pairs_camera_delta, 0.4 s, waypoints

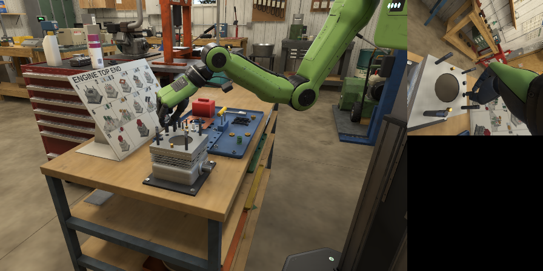R -102 -38 727, -30 69 66, -80 20 -57, 0, tips 16 38 125, 16 60 125, 7 45 64, -10 43 57. Base. Camera 1240, -1 -91 -42

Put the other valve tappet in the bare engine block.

position x=+0 y=+7 z=+3 rotation rx=-0.1 ry=+0.3 rz=-0.1 grip=+1 thumb thumb_x=+1 thumb_y=+7 thumb_z=-2 index index_x=+1 index_y=-6 index_z=-2 middle middle_x=+0 middle_y=-1 middle_z=+0 ring ring_x=+0 ring_y=+0 ring_z=+0 | base forward=+0 left=+0 turn_left=+0.0
